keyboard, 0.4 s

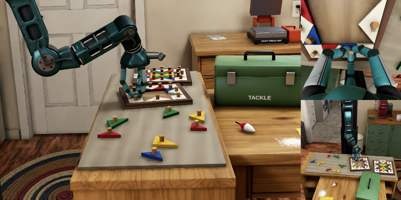R -63 465 1648, 0 100 -1, -37 -1 -93, 8, tips 0 -12 152, 11 6 152, -11 6 152. Base. Camera 1407, -1 29 96, 100 3 0

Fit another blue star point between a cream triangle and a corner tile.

> z5 thumb 0 -6 2 index 7 6 4 middle -9 6 4
